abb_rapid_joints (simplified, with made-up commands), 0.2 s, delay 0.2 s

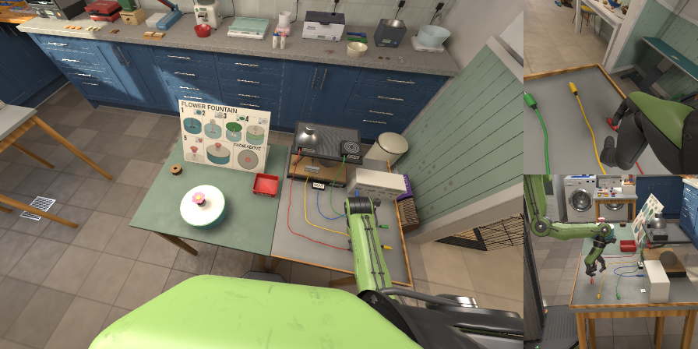R joints -1 16 90 -110 157, 338 -332 39, 24 -3 -97, -90 -39 -21, 12, tips 17 28 106, 18 66 107, 7 44 74, -10 41 66. Torso joints 882. Base. Camera 119 6 803, 54 5 -84, 10 -100 0
MoveAbsJ [-0.6,16.0,90.3,-110.0,156.7], v10, fine, tool0;
g_MoveTo 11.6;
Set_thumb [17.4,28.3,106.1];
Set_index [17.7,66.1,107.4];
Set_middle [6.7,43.6,73.8];
Set_ring [-9.9,40.5,65.8];
Set_torso [882.0];
Set_base [0.0,0.0,0.0];

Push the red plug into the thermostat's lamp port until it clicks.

MoveAbsJ [0.2,13.9,85.0,-113.2,169.7], v150, fine, tool0;
g_MoveTo 11.2;
Set_thumb [17.4,29.0,106.6];
Set_index [17.9,65.6,107.5];
Set_middle [6.7,43.7,73.9];
Set_ring [-9.9,40.9,65.4];
